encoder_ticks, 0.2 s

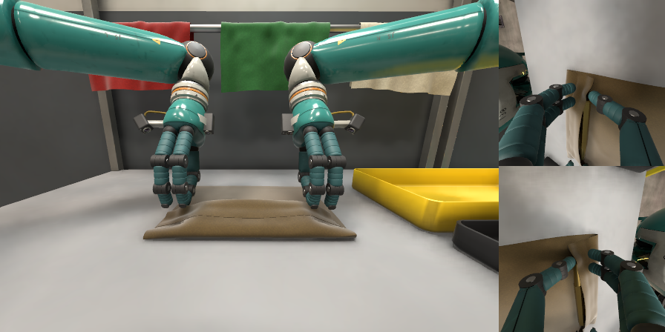R joints 102 48 -72 89 -66 101 66, 432 -97 35, -47 0 -88, -88 1 47, 18, tips 0 -18 146, 12 17 147, -12 17 146. L joints 103 48 -72 89 -66 101 64, 433 100 36, -47 0 -88, 88 -1 -47, 18, tips 0 19 145, 12 -17 146, -12 -17 146. Torso joints 412. Base. Head 0 13. Camera 193 0 135, 98 0 -22, 0 -100 0
3214,2594,1233,3056,1299,3200,2794,18,0,-18,146,12,17,147,-12,17,146,3218,2599,1227,3055,1301,3200,2778,18,0,19,145,12,-17,146,-12,-17,146,412,0,0,2048,2049,2191

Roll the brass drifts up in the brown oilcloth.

3216,2596,1234,3057,1301,3202,2795,19,0,-18,146,12,17,147,-12,17,147,3219,2601,1228,3056,1302,3201,2778,18,0,18,145,12,-17,146,-12,-17,146,412,0,0,2048,2049,2192
